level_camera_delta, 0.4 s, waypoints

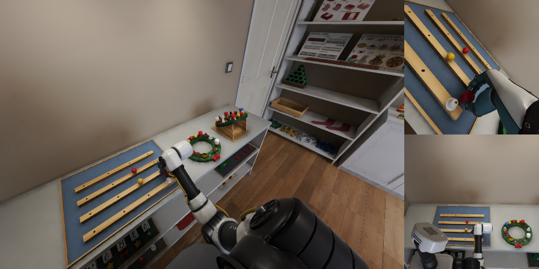R -173 597 433, 0 100 0, -87 0 50, 22, tips 15 27 124, 24 64 125, 6 64 125, -10 40 60, -21 40 55. Base. Camera 1473, 1 62 78, 100 -2 0

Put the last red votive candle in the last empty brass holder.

R531440521500512500486t501516496i499491498m500493497r500501497l500501497 B500500499
